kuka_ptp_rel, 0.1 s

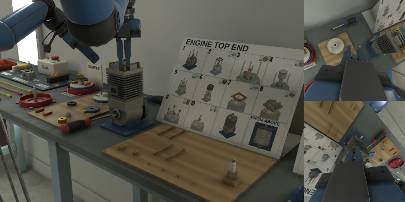R joints -35 30 81 -1 -111 167, 510 82 212, 1 -1 -100, -74 67 -1, 9. L joints 24 10 96 36 -84 -57, 578 295 189, 54 -40 -74, -60 -80 0, 24. Torso joints 798. Base. Camera -175 -603 415, 72 61 -31, 65 -76 0

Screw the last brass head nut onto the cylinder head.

R: PTP_REL {A1 -0.02, A2 0.00, A3 -0.01, A4 -0.03, A5 -0.01, A6 0.13}
R: GRIP(24.0)
L: PTP_REL {A1 -0.31, A2 -0.09, A3 0.01, A4 -0.65, A5 -0.06, A6 0.88}
L: GRIP(39.7)
